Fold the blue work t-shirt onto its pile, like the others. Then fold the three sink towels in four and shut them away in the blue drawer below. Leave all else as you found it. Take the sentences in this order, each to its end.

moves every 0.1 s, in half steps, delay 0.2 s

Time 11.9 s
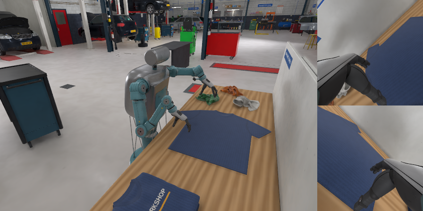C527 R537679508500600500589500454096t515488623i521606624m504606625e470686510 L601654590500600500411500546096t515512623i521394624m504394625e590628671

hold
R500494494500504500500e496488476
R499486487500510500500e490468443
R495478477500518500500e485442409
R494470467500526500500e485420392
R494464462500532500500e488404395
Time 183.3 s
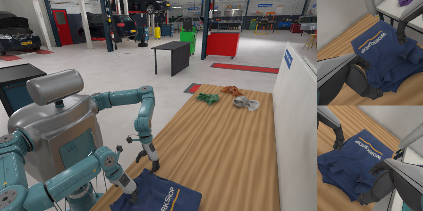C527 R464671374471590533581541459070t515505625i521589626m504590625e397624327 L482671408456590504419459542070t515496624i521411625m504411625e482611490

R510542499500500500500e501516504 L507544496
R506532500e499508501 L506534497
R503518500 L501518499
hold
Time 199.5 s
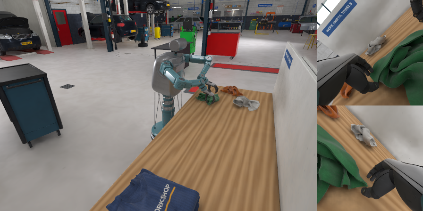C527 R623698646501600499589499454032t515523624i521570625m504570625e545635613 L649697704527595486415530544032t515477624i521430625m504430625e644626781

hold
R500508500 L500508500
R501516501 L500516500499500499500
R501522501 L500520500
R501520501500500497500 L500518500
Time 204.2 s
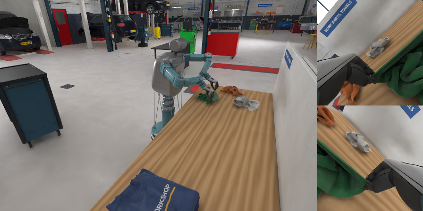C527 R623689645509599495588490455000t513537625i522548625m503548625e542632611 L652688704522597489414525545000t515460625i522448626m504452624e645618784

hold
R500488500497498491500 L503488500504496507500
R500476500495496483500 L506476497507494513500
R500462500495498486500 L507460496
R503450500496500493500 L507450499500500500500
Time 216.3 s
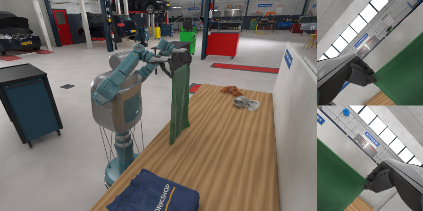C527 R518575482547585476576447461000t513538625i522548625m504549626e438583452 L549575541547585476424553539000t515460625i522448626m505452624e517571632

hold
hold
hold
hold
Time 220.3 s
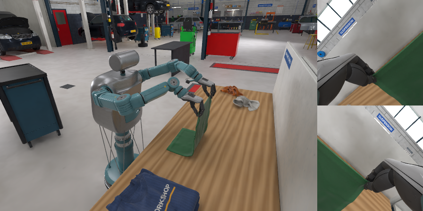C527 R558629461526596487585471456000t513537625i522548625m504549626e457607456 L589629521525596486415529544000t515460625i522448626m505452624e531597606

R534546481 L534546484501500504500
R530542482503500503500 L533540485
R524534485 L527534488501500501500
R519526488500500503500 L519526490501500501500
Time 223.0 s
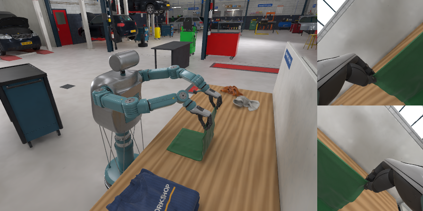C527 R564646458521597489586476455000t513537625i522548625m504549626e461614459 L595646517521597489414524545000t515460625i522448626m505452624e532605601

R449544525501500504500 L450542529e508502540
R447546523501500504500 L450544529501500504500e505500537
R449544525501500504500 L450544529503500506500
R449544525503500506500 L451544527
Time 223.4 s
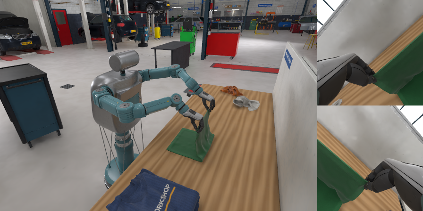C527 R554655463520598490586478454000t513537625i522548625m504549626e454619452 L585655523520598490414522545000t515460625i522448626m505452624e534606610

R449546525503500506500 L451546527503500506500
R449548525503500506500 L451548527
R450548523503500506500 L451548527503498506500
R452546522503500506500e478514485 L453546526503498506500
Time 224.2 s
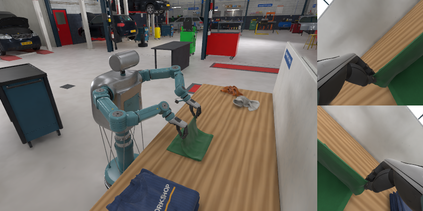C527 R534673474514599492587484454000t513537625i522548625m504549626e445627446 L565673533514599493412516546000t515460625i522448626m505452624e535613620

L490510507
hold
R499500499
hold
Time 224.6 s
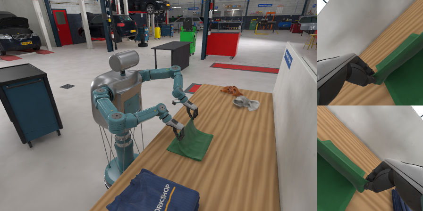C527 R531677475513599493588486454000t513537625i522548625m504549626e444628446 L562676535513599493412514546000t515460625i522448626m505452624e535613621

R499500499
hold
R497500500 L500502500
R493504501499500496500 L496506504499500499500
R487510504496498493500 L490512507497500494500
R480518511494500491500 L484518510496500490500
R474524514493502487500 L479524512493500487500
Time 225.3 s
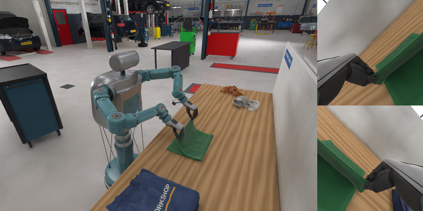C527 R530677476514599493587484454000t513537625i522548625m504549626e443629445 L561677535514599493412515546000t515460625i522448626m505452624e535614621

R470530515492502483500 L476532515490502484500
R469534516490502481500 L473534515490502481500
R469536516490502481500 L471536516490502481500
R470536515490500481500e486532503 L473538515490500481500
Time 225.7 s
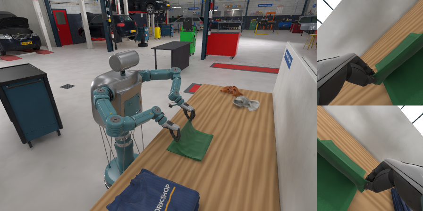C527 R525682478524596487585473455000t513538625i522548625m504549626e440635444 L557682537524596487415527545000t515460625i522448626m505452624e535620624

R471538516490500481500e489532505 L473540515490500481500
R473540515490500481500 L474540514489500480500
R474542514490500481500 L474542514489500480500e494544497
R477540514489500483500 L476542512490500481500
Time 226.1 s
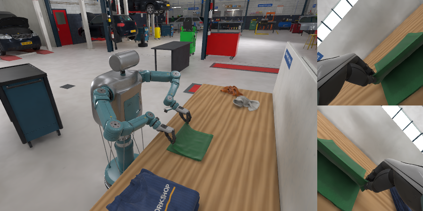C527 R520690482537591480580458457000t513538625i522548625m504549626e437642445 L552690540537591481420541543000t515460625i522448626m505452624e534630625

R481536512490500484500 L480536511490500484500
R484530510493500487500 L484532510493500487500
R489524505495500489500 L487524507496500490500
R491518503496500493500 L491516503496500493500
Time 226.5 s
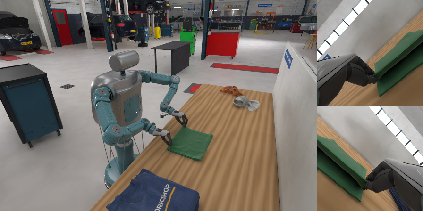C527 R515698484548584474574446460000t513538625i522548625m504549626e435650448 L547698542548584474426554540000t515460625i522448626m505452624e532638624

L497510503
hold
hold
R500500500
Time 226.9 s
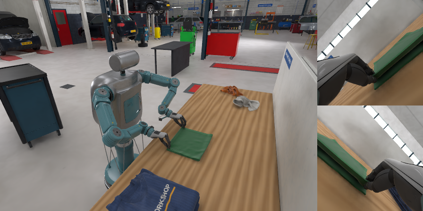C527 R514701485551581472571442461000t513538625i522548625m504549626e434653449 L546701543551581472428558538000t515460625i522448626m505452624e531641624

hold
Rt507538481i496478488m502488493 L500498500t505464481i497525487m500507495
R500498500t504520491i499494496m501499496 L500498500501502501500t502482492i498511495m500497499
R500498500503500500500t503499498i499510500m501512499 L499496501t501503498i499492500m500486501
R499498501t502490499i500517501m501515500 L499496501501500501500t500512500i500489499m500485502
R499498501501500501500t503487500i499517500m501515500 L499496501501500501500t501514500i500486499m501484502
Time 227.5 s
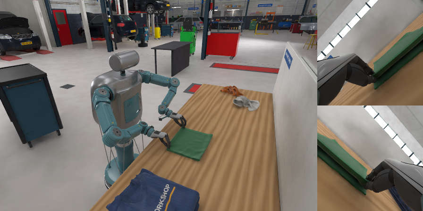C527 R514700485551581473572442461000t513539624i522552625m503553625e434653449 L546700543550582472428557539000t514460624i521446626m504448624e532641624

R499498501500500503500i499512500m501509501 L497496500501500501500i500489499m500492501
R500498500500500503500t500496501i499503500m501503500 L497498500501500501500t500504500i500496500m500497500
R500498500i500499500
Lt500499500i500502500m500501500
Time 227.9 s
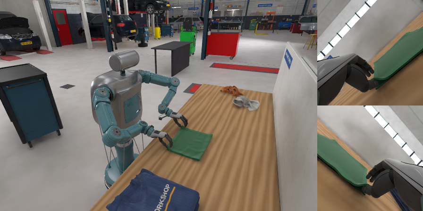C527 R514700485550582473572443461025t516527624i521568625m504567625e434652449 L546700543550583473428556540025t515473624i521433625m504434625e532640625

Rt500501500
hold
R499500501501500501500e504494499 L499500501
R491498506503500506500e503492497 L491498506501500504500
R481494510504500507500e499492496 L481494510504500510500
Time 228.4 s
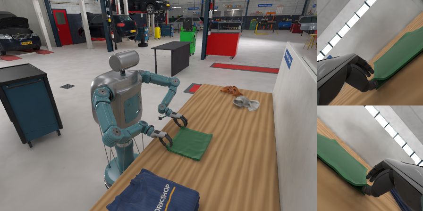C527 R514700485549583473573444460023t515528625i521566625m504566625e435652448 L545700543550583473428556540023t515472624i521435625m504435625e532640625

R476488512507500513500 L477488511505500514500
R474484511510500519500 L477484514508500517500e506472509
R484476507512500521500 L484476510511500520500
R491470503512500524500 L493468504514500523500
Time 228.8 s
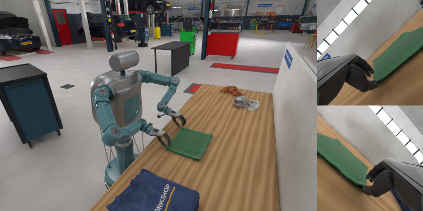C527 R509698488542588478577453458023t515528625i521566625m504566625e434649447 L541698546541588477423547542023t515472624i521435625m504435625e532637627

R497462500512500524500 L499460501514500526500
R500454500512500524500 L500456503512500524500
R500454500511500520500 L500456500511500520500
R499460499508500517500 L503460500510500519500e501456501
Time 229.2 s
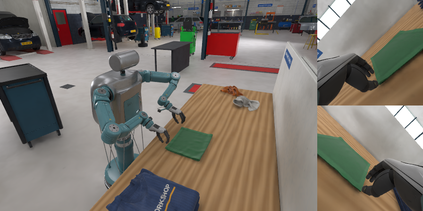C527 R507690488526596486584471454023t515528625i521566625m504566625e435642444 L539690547526596486416529546023t515472624i521435625m504435625e534627629

R500468497507500513500 L503468500508500514500
R501476499506500509500 L501476501506500509500
R500488500503500506500 L500488500
hold
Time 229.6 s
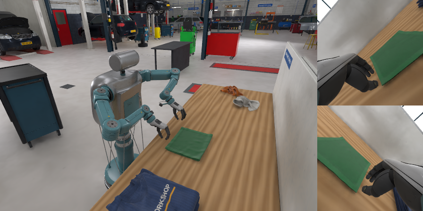C527 R507683488516598492586482453023t515528625i521566625m504566625e436637443 L539683547516598491414518547023t515472624i521435625m504435625e534620630

hold
R501500499 L500500500
Re503492500
hold
hold
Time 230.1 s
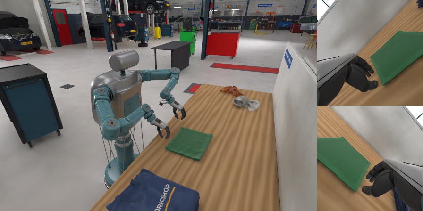C527 R507683488515599492587483453023t515528625i521566625m504566625e436636443 L539683547515598492414518547023t515472624i521435625m504435625e534619630

L500500500
B503499501
B513497505
B528495511
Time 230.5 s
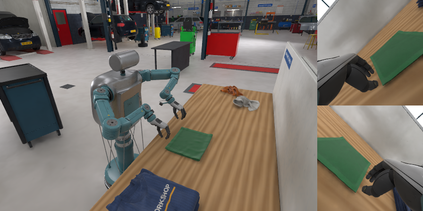C527 R507683488515598492587483453023t515528625i521566625m504566625e437635443 L539683547515598491413518547023t515472624i521435625m504435625e534619630

B541493516
L506504497500500503500 B550491519
B555489521
B557489522
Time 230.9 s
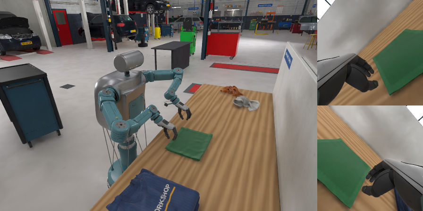C527 R524683482516598492589483457023t515528625i521566625m504566625e456635434 L554683543515598492411517543023t515472624i521435625m504435625e545620625

L500500500 B554490521
B547491518
B537493515
B525496510
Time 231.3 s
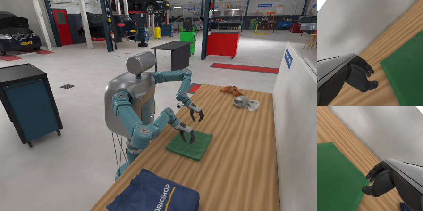C527 R550683474516599494591483463023t515528625i521566625m504566625e484635422 L575683537515599493409517537023t515472624i521435625m504435625e561619619

B511498504
hold
hold
hold
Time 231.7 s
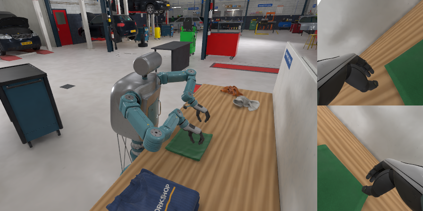C527 R557683473516599494592483465023t515528625i521566625m504566625e493635419 L581683536515599493408517536023t515472624i521435625m504435625e566619617

L503502500
hold
hold
R507500507500494500500t500498500i500501500m500501500 L494500503500506500500t500502500i500498500m500498500
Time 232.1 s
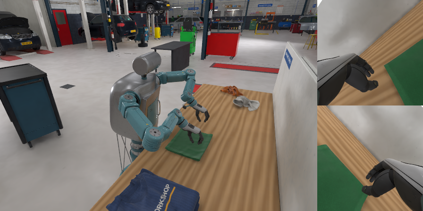C527 R557683473516599494592483465023t515528625i521566625m504566625e492635419 L581683536516599493408517536023t515472624i521435625m504435625e565619617

R517500514500488503500t500495500i500505500m500505500 L489500503501514501500t500505500i500495500m500495500
R525500523500480503500 L483500505503524503500m500495500
R532500530500474503500 L476500507503530503500
R535500533501472504500 L474500508503532503500
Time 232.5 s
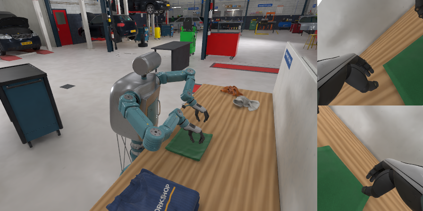C527 R560683476515599495595484472030t515524625i521569625m504569625e494635420 L579683536514599493412516545030t515476624i521431625m504431625e564619621

R533500532500472506500 L476500507503534503500
R532500533499470504500 L476502507503534503500
R531500532500470503500 L474502505504532504500e488486525
R531500532501472504500 L474502505504532504500e490482518
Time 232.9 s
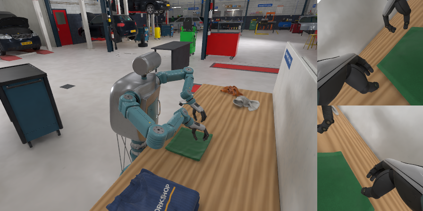C527 R567683483512599497599488493033t515523625i521571625m504571625e498634423 L573683538510599492425513565032t515477624i521430625m504429625e561618628

R529502530501472504500 L477500505503534503500e488482520
R528502532501472504500 L477502505503534503500
R526500530500472503500e521484516 L476502504503532503500
R525502529500472503500 L476502504504532504500
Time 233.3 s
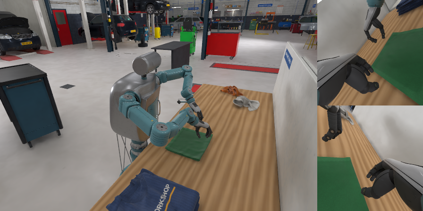C527 R573683490509600500599491514033t515523625i521571625m504571625e502632426 L568683539506600493443510582032t515477624i521430625m504429625e559614632

R522502529500472506500 L477502502504532504500
R521502530500470506500 L477502502503534503500
R521502530500470503500 L477504502503534503500
R519506529501472501500 L477506502503532503500e499496501
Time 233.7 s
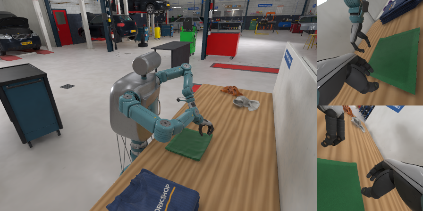C527 R578684496505600501594494535033t515523625i521571625m504571625e507629430 L563684540503600494464506593032t515477624i521430625m504429625e558611633

R518508530500472500500 L477508502503532500500e500504500
R516510529499472501500 L477512502503534500500e501506501
R516514529499472501500 L476514501503534500500e504506496
R516516529500470500500 L477516500500534500500e504510493
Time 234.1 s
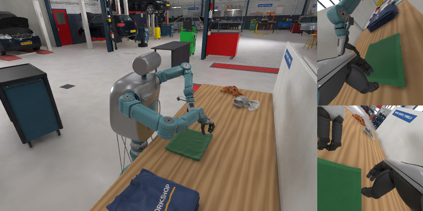C527 R582685502504600502584496553033t515523625i521571625m504571625e511629434 L558685540501600496487504599032t515477624i521430625m504429625e558610633

R515520527500470500500 L480520500500534500500e506514492
R517520526499472501500 L479522498501534499500e507520490
R514522526499472501500 L476526498503534500500e512514483
R514524526499470501500 L477526500503534500500
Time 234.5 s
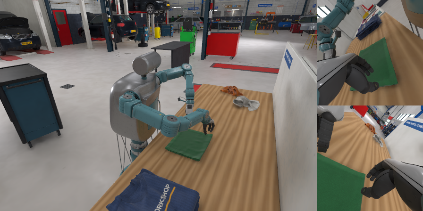C527 R585689508503600502571497570033t515523625i521571625m504571625e515631441 L553689540500600496512504599032t515477624i521430625m504429625e559613631

R514526523499470501500 L479528498501532499500
R512524521500474500500 L479526498500530500500
R510522521499476499500 L482524498500528500500
R507516516499482499500 L486518500501522501500
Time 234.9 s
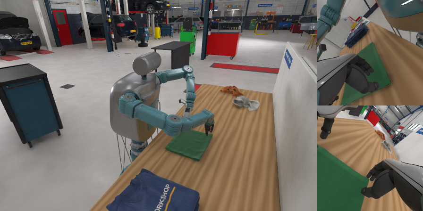C527 R588694513501600502555498583033t515523625i521571625m504571625e519636449 L548695540499600498535502594032t515477624i521430625m504429625e562616627

R505512511500486500500 L490514498500516500500
L496506499500508500500
hold
L500500500
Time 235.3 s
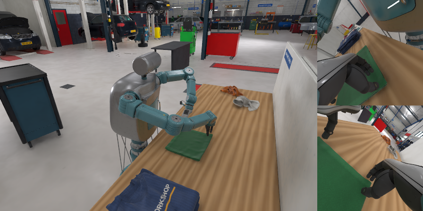C527 R589697516501600502546498589033t515523625i521571625m504571625e521639454 L546698540499600498546502589032t515477624i521430625m504429625e563619625

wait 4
L499500501
hold
hold
hold
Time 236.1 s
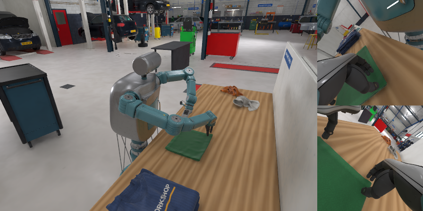C527 R589697516501600502546498589033t515523625i521571625m504571625e521638454 L546698540499600498546502589032t515477624i521430625m504429625e563619625

R500506500 L500506500
R500518500 L500514497501500499500
R499526499 L499520496
R500526497 L499522496
R500526497497500500500 L499522496
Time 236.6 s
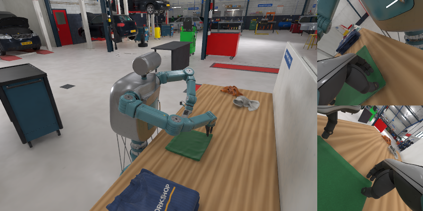C527 R589699516501600502546498589033t515523625i521571625m504571625e520640455 L546700540499600499546501589032t515477624i521430625m504429625e563620623

R500526500 L500516497
R499522499 L499506499
hold
R499512499 Li500498500m500499500
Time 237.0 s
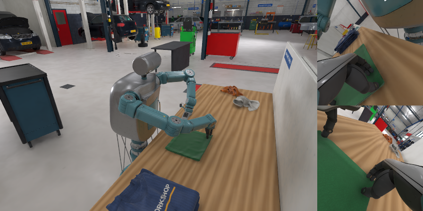C527 R589704515501600501546498589033t515522625i521570625m504570625e520642456 L546703539499600499546501589032t515477624i521430625m504430625e564622622

R499510499i500501500 L501504499t501500500m500498500
R499508499 Li500498501
Rm499501501 L500504500m500498501
L500504500
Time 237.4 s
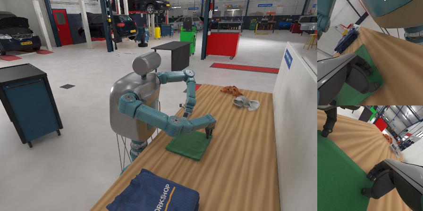C527 R589703515501600501546499589033t515522625i521570625m504570625e520642456 L546703539500600499546501589032t515477624i521430625m504430625e564622622

Lm500498501
Ri500502501 Li501497501
R500508497
hold
Rt500504500i500498500m500497500 Lt500498501i500503500m500501501
R499508496t500506500i500494500m500495500 L499504499t500496500i500507499m500504500
R497508494m500495500 Lt500495500m500505500
R497508494t500506500i500494500m500494500 L499506496t500494500i500507500m500505500
R497508494t500506500i500493500m500495500 Lt500495500i500505500m500505500
